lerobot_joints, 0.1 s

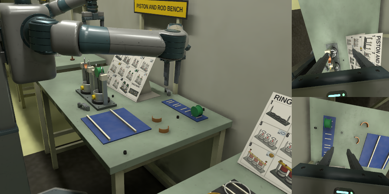R joints 85 35 -86 88 87 -91 -37, 668 -202 178, -1 1 -100, -100 -1 1, 54. L joints 94 65 -73 116 100 -107 145, 501 379 328, 0 0 -100, 100 3 0, 100. Torso joints 797. Base. Camera -131 -1160 604, 51 77 -38, 83 -55 1
{"right_j1.pos": 85.5, "right_j2.pos": 34.7, "right_j3.pos": -86.3, "right_j4.pos": 88.4, "right_j5.pos": 87.0, "right_j6.pos": -90.9, "right_j7.pos": -36.8, "right_grip.pos": 42, "left_j1.pos": 93.7, "left_j2.pos": 65.2, "left_j3.pos": -73.4, "left_j4.pos": 116.4, "left_j5.pos": 100.5, "left_j6.pos": -106.8, "left_j7.pos": 144.6, "left_grip.pos": 78, "t1.pos": 797.3, "forward.pos": 0.0, "left.pos": 0.0, "turn_left.pos": 0.0}

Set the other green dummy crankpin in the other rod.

{"right_j1.pos": 84.2, "right_j2.pos": 35.1, "right_j3.pos": -86.6, "right_j4.pos": 75.6, "right_j5.pos": 85.6, "right_j6.pos": -88.6, "right_j7.pos": -49.8, "right_grip.pos": 42, "left_j1.pos": 93.7, "left_j2.pos": 65.2, "left_j3.pos": -73.4, "left_j4.pos": 116.3, "left_j5.pos": 100.6, "left_j6.pos": -106.9, "left_j7.pos": 144.6, "left_grip.pos": 78, "t1.pos": 796.9, "forward.pos": -0.2, "left.pos": 0.1, "turn_left.pos": 0.0}
